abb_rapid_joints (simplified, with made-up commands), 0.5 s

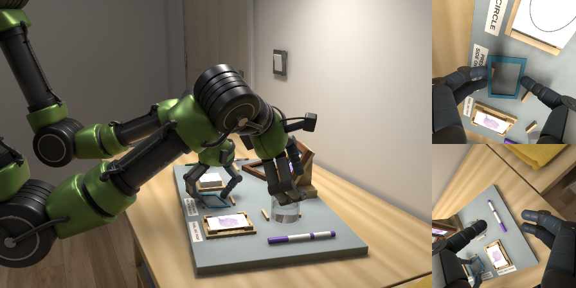R joints 5 13 113 40 -79 115, 641 -190 1021, 50 3 -87, -42 -86 -27, 54, tips 0 -36 133, 12 35 135, -12 35 135. L joints -18 11 101 -16 -86 -150, 531 91 880, -17 -4 -99, 95 24 -17, 52, tips 0 35 132, 12 -34 134, -12 -34 134. Torso joints 640. Base. Camera 384 -812 1310, 17 94 -30, 98 -18 -2
T_ROB_R: MoveAbsJ [5.0,13.0,113.2,40.1,-78.6,114.7], v10, fine, tool0;
T_ROB_R: g_MoveTo 53.7;
T_ROB_R: Set_thumb [0.0,-36.0,133.0];
T_ROB_R: Set_index [11.5,34.7,134.6];
T_ROB_R: Set_middle [-11.5,34.8,134.8];
T_ROB_L: MoveAbsJ [-18.2,11.1,100.7,-15.8,-85.8,-149.9], v10, fine, tool0;
T_ROB_L: g_MoveTo 51.8;
T_ROB_L: Set_thumb [0.0,34.8,132.1];
T_ROB_L: Set_index [11.5,-34.0,134.2];
T_ROB_L: Set_middle [-11.5,-34.1,134.0];
Set_torso [639.5];
Set_base [0.0,0.0,0.0];

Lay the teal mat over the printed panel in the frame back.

T_ROB_R: g_MoveTo 53.8;
T_ROB_R: Set_index [11.5,34.9,134.5];
T_ROB_R: Set_middle [-11.5,35.5,135.4];
T_ROB_L: MoveAbsJ [-18.2,10.9,100.4,-15.6,-85.7,-149.9], v10, fine, tool0;
T_ROB_L: g_MoveTo 42.4;
T_ROB_L: Set_thumb [0.0,27.3,129.3];
T_ROB_L: Set_index [11.5,-32.5,131.6];
T_ROB_L: Set_middle [-11.5,-31.5,131.1];
